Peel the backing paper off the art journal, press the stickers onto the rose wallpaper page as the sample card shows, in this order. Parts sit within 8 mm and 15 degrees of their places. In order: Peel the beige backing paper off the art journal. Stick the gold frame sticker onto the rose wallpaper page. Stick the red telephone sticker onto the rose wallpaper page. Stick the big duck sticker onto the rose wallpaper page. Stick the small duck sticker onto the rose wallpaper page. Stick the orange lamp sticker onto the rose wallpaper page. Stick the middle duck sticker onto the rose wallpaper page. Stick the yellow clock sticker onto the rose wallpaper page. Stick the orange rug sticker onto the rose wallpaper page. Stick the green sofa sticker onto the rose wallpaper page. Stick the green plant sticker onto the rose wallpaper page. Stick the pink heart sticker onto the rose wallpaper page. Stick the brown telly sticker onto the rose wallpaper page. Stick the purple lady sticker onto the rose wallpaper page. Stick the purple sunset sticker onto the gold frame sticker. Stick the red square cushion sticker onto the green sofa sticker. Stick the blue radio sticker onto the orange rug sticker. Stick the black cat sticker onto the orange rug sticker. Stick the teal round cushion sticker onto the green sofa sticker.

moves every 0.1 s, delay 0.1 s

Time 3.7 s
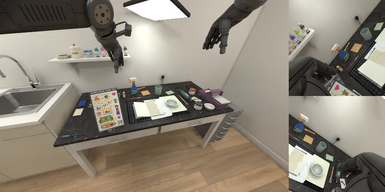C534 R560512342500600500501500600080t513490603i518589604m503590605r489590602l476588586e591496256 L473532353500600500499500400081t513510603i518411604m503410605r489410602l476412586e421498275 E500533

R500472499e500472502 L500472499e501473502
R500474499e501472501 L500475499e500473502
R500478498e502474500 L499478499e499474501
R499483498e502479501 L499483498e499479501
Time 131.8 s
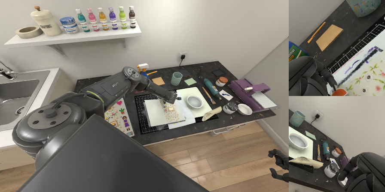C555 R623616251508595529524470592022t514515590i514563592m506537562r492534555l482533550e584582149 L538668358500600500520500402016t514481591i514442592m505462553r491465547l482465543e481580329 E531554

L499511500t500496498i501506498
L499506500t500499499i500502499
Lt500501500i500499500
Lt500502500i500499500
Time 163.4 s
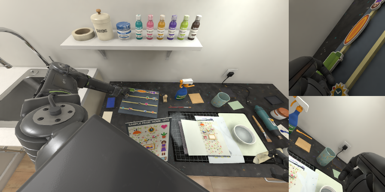C555 R623616251508596529524470592022t514515590i514563592m506537562r492534555l482533550e585582149 L462672373500600500459500409025t513486591i513435592m505463562r492466555l482467550e415570324 E531554

Lt500497500i500503500
Lt500495500i500505500
hold
Li501505500
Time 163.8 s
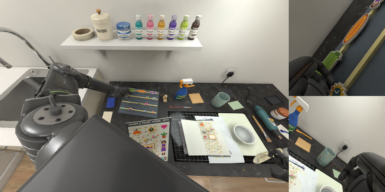C555 R623616251508596529524470592022t514515590i514563592m506537562r492534555l482533550e585582149 L462672373500600500459500409020t513483591i514439591m505463562r492466555l482467550e415570324 E531554

Li501505500
Lt500503500i500501500
Lt500500499i500502499
Lt500497499i500504498m500500497r500500498l501500498
Lt500494498i501506497
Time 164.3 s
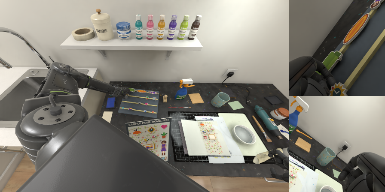C555 R623616251508596529524470592022t514515590i514563592m506537562r492534555l482533550e585582149 L462672373500600500459500409018t513483590i514441592m505463562r492466555l482467550e415570324 E531554

Lr500500497
Lt501494499i501508498m500500497l500500498
Lr500500498
Lm500500497r500500498l500500498
Lm500500497r500500498l501499498
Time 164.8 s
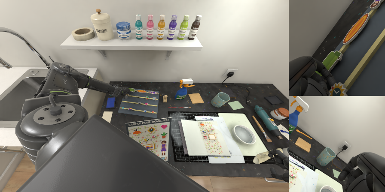C555 R623616251508596529524470592022t514515590i514563592m506537562r492534555l482533550e585582149 L462672373500600500459500409016t514481591i514442592m505463557r492466551l482467547e415570324 E531554

L500498499r500500498
L500494499
L500486499m500500498r500499498l500500498
L500473499
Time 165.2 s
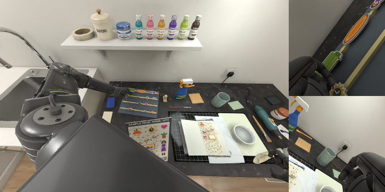C555 R623616251508596529524470592022t514515590i514563592m506537562r492534555l482533550e585582149 L462671373500600500459500409016t514481591i514442592m505463555r492466549l483466545e414569324 E531554

L503463498500499500500
L512459494500494500500m500499499r499499499l500499499
L523462488500487500500
L533471483500481500500e506493506
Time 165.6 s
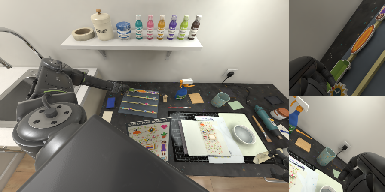C555 R623616251508595529524470592022t514515590i514563592m506537562r492534555l482533550e585582149 L464661373500600500462500407016t514481591i514442592m505463553r492465548l482466543e411563323 E531554

L538482480500478500500e518501513
L539491480500476500500
L537498481500476500500
L532501484500479500500
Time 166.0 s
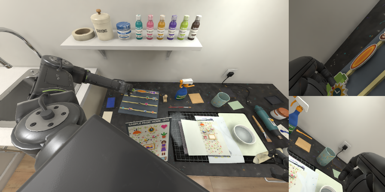C555 R623616251508596529524470592022t514515590i514563592m506537562r492534555l482533550e585582149 L476655367500600500485500401016t514481591i514442592m505462553r491465547l482465543e417564327 E531554

L527503486500482500500
L519503490500487500500
L513503493500490500500
L507502496
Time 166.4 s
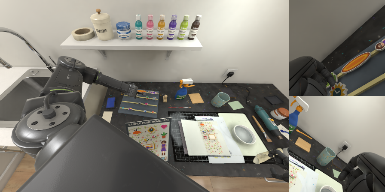C555 R623616251508596529524470592022t514515590i514563592m506537562r492534555l482533550e585582149 L484655363500600500503500400016t514481591i514442592m505462553r491465547l482465543e423567330 E531554

hold
hold
hold
hold
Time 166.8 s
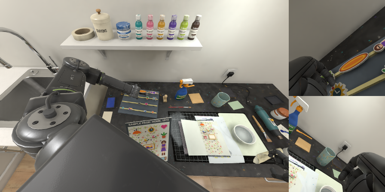C555 R623616251508596529524470592022t514515590i514563592m506537562r492534555l482533550e585582149 L486656362500600500508500400016t514481591i514442592m505462553r491465547l482465543e426569331 E531554

B500498499
B502491495
B504481489
Lt499494498r500499499 B505471483
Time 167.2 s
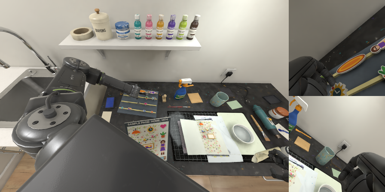C555 R624615250508596528524470592022t514515590i514563592m506537562r492534555l482533550e587582148 L486656362500600500508500400016t514481591i514442592m505462553r491465547l482465543e428569330 E532554

B506462478
B508454473
B509447469
B510441466
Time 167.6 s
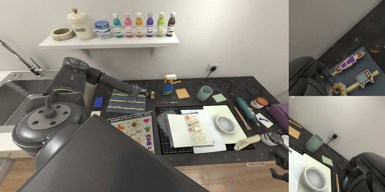C555 R623616250508596529524470592022t514515590i514563592m506537562r492534555l482533550e585582148 L486656362500600500508500400016t513481591i514442592m505462553r491464547l482465543e426569330 E531554

B510437464
B510435463
B510434462
B511435462
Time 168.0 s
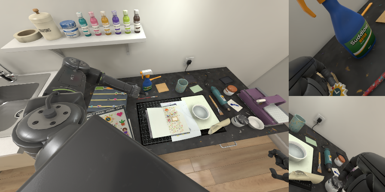C555 R623616250508596529524470592022t514515590i514563592m506537562r492534555l482533550e584582148 L485656362500600500508500400016t513481591i514442592m505462553r491464547l482465543e425569330 E531554

B510437464
B509441466
B509447469
B508454473
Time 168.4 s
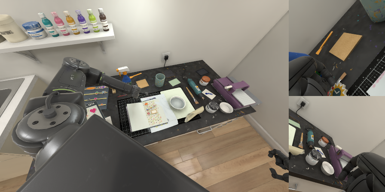C555 R623616251507595529524470592022t514515590i514563592m506537562r492534555l482533550e582582151 L485656362500600500508500400016t513481591i514442592m505462553r491464547l482465543e421569331 E531554

B506462478
B505470483
B504480489
B502491495
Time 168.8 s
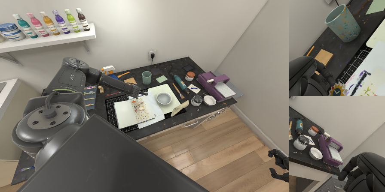C555 R622616251507595529524470592022t514515590i514563592m506537562r492534555l482533550e583582150 L485656363500600500508500400016t513481591i514442592m505462553r491464547l482465543e423569331 E531554

hold
hold
hold
hold
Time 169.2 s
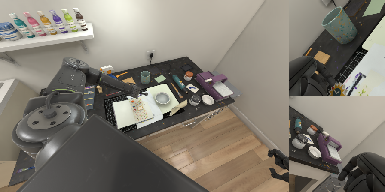C555 R623615250508596529524470592022t514515590i514563592m506537562r492534555l482533550e585582148 L486656362500600500508500400016t513481591i514442592m505462553r491464547l482465543e426569330 E531554

hold
hold
hold
hold
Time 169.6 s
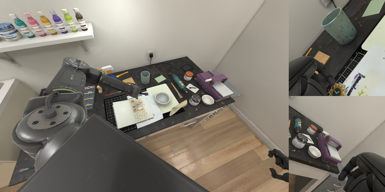C555 R623616251508595529524470592022t514515590i514563592m506537562r492534555l482533550e585582149 L485656362500600500508500400016t513481591i514442592m505462553r491464547l482465543e426569331 E531554

L499504500
L500509499
L501518499
L501525499500499500500
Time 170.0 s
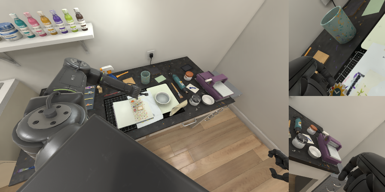C555 R623616251508596529524470592022t514515590i514563592m506537562r492534555l482533550e585582149 L486659362500600500508500400016t513481591i514442592m505462553r491464547l482465543e427570331 E531554

L501528500
L501527500
L501524500
L501520499
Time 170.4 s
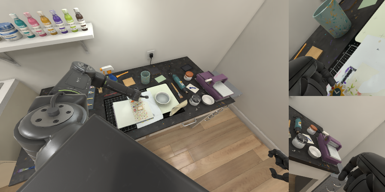C555 R623616251508596529524470592022t514515590i514563592m506537562r492534555l482533550e585582149 L486667362500600500509500400016t513481591i514442592m505462553r491464547l482465543e431575331 E531554

L500515499
L500510499t501496498i501506498
L499506500t500499499i500502499
Lt500501500i500499500
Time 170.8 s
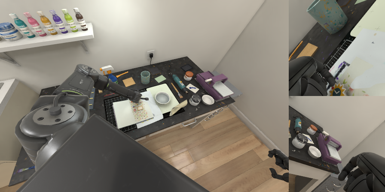C555 R623616251508596529524470592022t514515590i514563592m506537562r492534555l482533550e585582149 L486672362500600500509500400016t513481591i514442592m505462553r491464547l482465543e432577330 E531554

Lt499502500i500499500
Lt499502500i500499500
Lt499503500i499498500
Lt499504500i499496500
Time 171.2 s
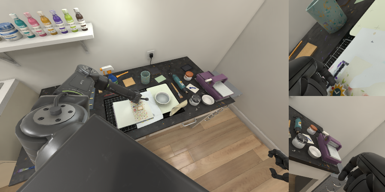C555 R623616251508595529524470592022t514515590i514563592m506537562r492534555l482533550e585582149 L486672363500600500509500400019t513483591i514440592m505462553r491464547l482465543e432578330 E531554

Lt500503500
Lt500501500i499496500
Lt500499500
Li500498500
hold
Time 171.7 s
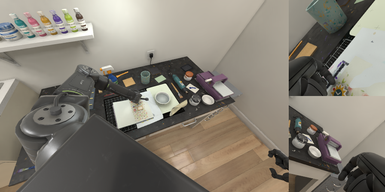C555 R623616251508595529524470592022t514515590i514563592m506537562r492534555l482533550e585582149 L486672363500600500509500400024t512485591i513436591m505462553r491464547l482465543e432578330 E531554

L500499499
L500496499e501496502
L500493499t502498500i500502500m500501510r500502509l500502508e500494502
L499492500t502492500i501508500
L499493500t501493500i500503500l500501506
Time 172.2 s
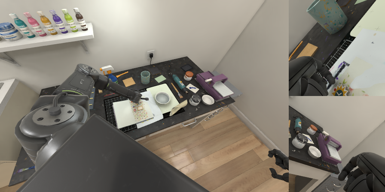C555 R623616251508596529524470592022t514515590i514563592m506537562r492534555l482533550e585582149 L486671362500600500509500400022t513484591i513436591m505464558r492466551l482467546e432577331 E531554

L499495499t500497499i500503499m500500501r500500501l500500501
Lt500501500i500503500m500500501r500500501
L499499499t501500500i501505500
L499501500t501498500
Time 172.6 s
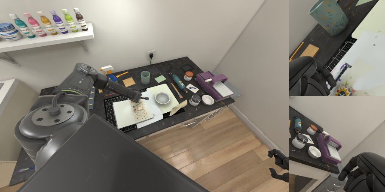C555 R623616251508596529524470592022t514515590i514563592m506537562r492534555l482533550e585582149 L486670362500600500509500400014t514480591i514443591m505464563r492466556l482467550e432576331 E531554

L499504500t501496500i501504500l500500501
L500506500t500496500
L500507499t500497500i500502500m500500499
L500507499t500500499i500502499r500500499l501500500
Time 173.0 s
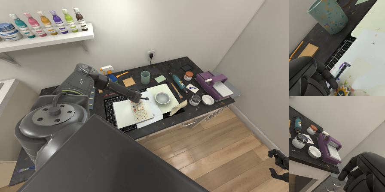C555 R623616251508595529524470592022t514515590i514563592m506537562r492534555l482533550e585582149 L486671363500600500509500400008t514476591i515447591m505464563r492466556l482467550e433577331 E531554

L500506499t500498499i500504499m500500498r500500498l501500498
Lt501495498i501506498m500500497r500500497
Ll501500498
Lt501496499m500500497r500500498l501500498
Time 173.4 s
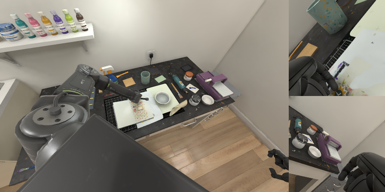C555 R623616251508595529524470592022t514515590i514563592m506537562r492534555l482533550e585583149 L487672363500600500509500400002t515472588i516452588m505464560r492466554l482467548e433578331 E531554

Li500501501m500500497r500500498
Lt500500501i499499502r500500498l500500498
L499502499t500501502i499498502m500500498
L498498499t500505503i499495503m500500501
L498491500t499508502i498489504m500501503r500500502l500500501
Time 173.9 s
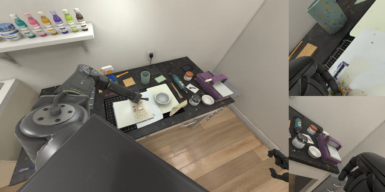C555 R623616251508595529524470592022t514515590i514563592m506537562r492534555l482533550e585582149 L487672363500600500509500400000t515470588i516452589m506464557r492466551l482467546e433577331 E531554

L498479502t499513503i498485503r500500502
L498466503t499511502i498488501m500500504
L498459503r500500502l500500501e483477501
L498459503500501500500t500503500l500500501e484476501
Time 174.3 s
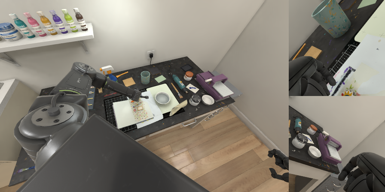C555 R623616251508596529524470592022t514515590i514563592m506537562r492534555l482533550e585582149 L486663363500600500509500400020t514484591i513437592m506464561r492467553l482467547e429573331 E531554

L498467502l500500501
L498475502t500501499r500500501l500500501
Ll500500501
Ll500500502
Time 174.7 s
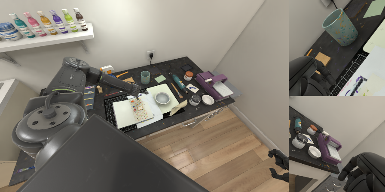C555 R623616251508596529524470592022t514515590i514563592m506537562r492534555l482533550e585582149 L486655364500600500508500400022t514485590i513436591m506464562r492467555l482467549e426568331 E531554

hold
hold
hold
L499499499 B499503502
B497510507
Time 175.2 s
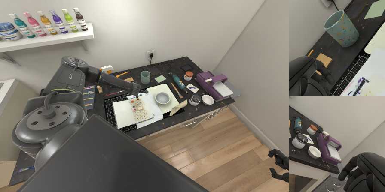C555 R623616251508596529524470592022t514515590i514563592m506537562r492534555l482533550e585582149 L486654364500600500508500400022t514485590i513436591m506464562r492467555l482467550e425567331 E531554

B495522514
L496500501500500499500 B492533521
L495501502 B489543528
B486551534
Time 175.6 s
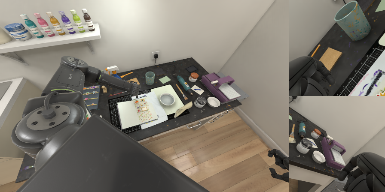C555 R622616251507595529524470592022t514515590i514563592m506537562r492534555l482533550e583582149 L484653365499600500508500400022t514485590i513436592m506464562r492467555l482467550e423567331 E531554

B485558538
B484562540
B483563541
B482563542
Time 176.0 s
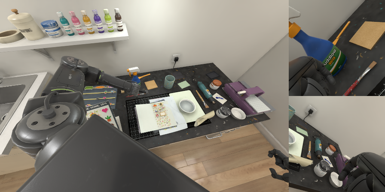C555 R623616251508595529524470592022t514515590i514563592m506537562r492534555l482533550e584582149 L485654364500600500508500400022t514485590i513436591m506464562r492467555l482467550e425567330 E531554

B483561540
B485556537
B487549532
B489540527
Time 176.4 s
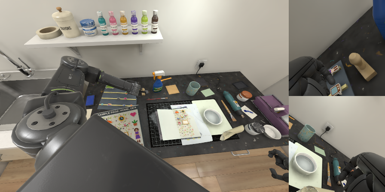C555 R623615250508596529524470592022t514515590i514563592m506537562r492534555l482533550e586582148 L486654364501600500508500400022t514485590i513436591m506464562r492467555l482467550e426567330 E531554

B492530520
B496519513
B498508505
hold
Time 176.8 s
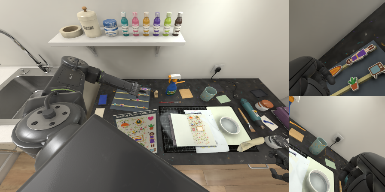C555 R624615250508596529524470592022t514515590i514563592m506537562r492534555l482533550e586582148 L487654364501600500508500400022t514485590i513436592m506464562r492467555l482467550e427567330 E531554

hold
hold
hold
hold
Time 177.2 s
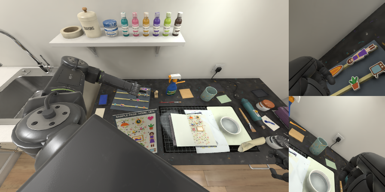C555 R623616251507595529524470592022t514515590i514563592m506537562r492534555l482533550e584582149 L485653365500600500508500400022t514485590i513436591m506464562r492467555l482467550e424567331 E531554

hold
hold
hold
L499499505500501500500
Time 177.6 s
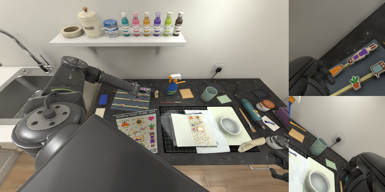C555 R623616251508596529524470592022t514515590i514563592m506537562r492534555l482533550e585582149 L486654364500600500508500400022t514485590i513436591m506464562r492467555l482467550e425567331 E531554

L497499512500503500500
L494499525500506500500
L490500536500508500500
L485503547500511500500
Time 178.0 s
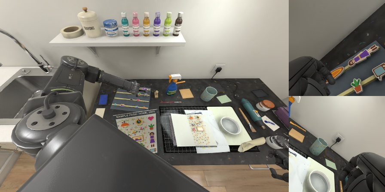C555 R623616251508595529524470592022t514515590i514563592m506537562r492534555l482533550e585582149 L485654369500600500504500400022t514485590i513436591m506464562r492467555l482467550e425567331 E531554

L480507554501512500500
L477509552501511500500
L478510545501509500500e507500503
L482508534501507500500e509500504
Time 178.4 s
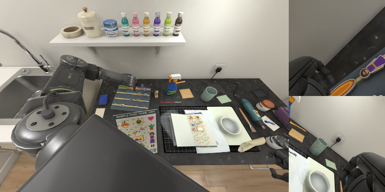C555 R623616251508595529524470592022t514515590i514563592m506537562r492534555l482533550e585582149 L479656385500600499492499400022t514485590i513436591m506464562r492467555l482467550e426566331 E531554

L487506523501505500500
L492503513
L496501506
hold
